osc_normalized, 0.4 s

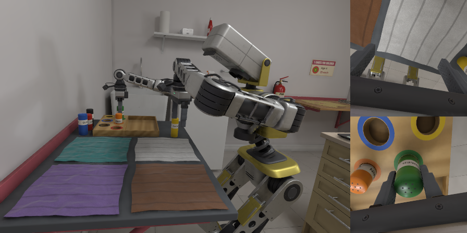R 561 -462 81, 0 0 -100, -6 -100 0, 39. L 342 -17 149, 0 0 -100, 0 -100 0, 110. Base. Camera 581 743 363, -27 -93 -25, -96 27 6

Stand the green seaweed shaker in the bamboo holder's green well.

[0.001, 0.000, -0.077, 0.000, 0.000, 0.000, 0.39, 0.000, 0.000, 0.000, 0.000, 0.000, 0.000, -1.00, 0.000, 0.000, 0.000]
